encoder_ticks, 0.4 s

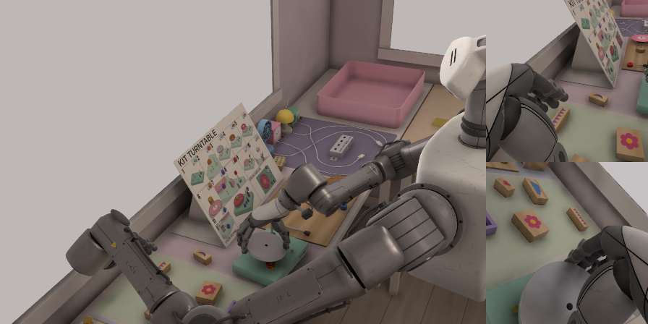R joints 42 31 -66 117 21 -71 49, 550 22 84, 4 3 -100, 80 60 4, 98, tips 9 -10 131, 25 103 136, 6 105 135, -12 106 131. L joints 40 49 -18 77 98 -79 -17, 676 313 166, -29 -42 -86, -74 67 -8, 104, tips 9 10 133, 25 -112 135, 7 -113 135, -11 -113 131. Torso joints 737. Base. Camera -202 1037 1114, 54 -67 -51, -80 -60 -5
2521,2396,1300,3376,2288,1238,2610,98,9,-10,131,25,103,136,6,105,135,-12,106,131,2499,2600,1842,2929,3162,1154,1850,104,9,10,133,25,-112,135,7,-113,135,-11,-113,131,737,0,0,2048

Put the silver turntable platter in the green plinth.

2511,2404,1302,3381,2280,1247,2610,75,9,16,137,24,84,135,6,90,134,-12,102,131,2499,2600,1842,2930,3161,1155,1852,104,9,10,133,25,-112,135,7,-113,135,-11,-113,131,737,0,0,2048
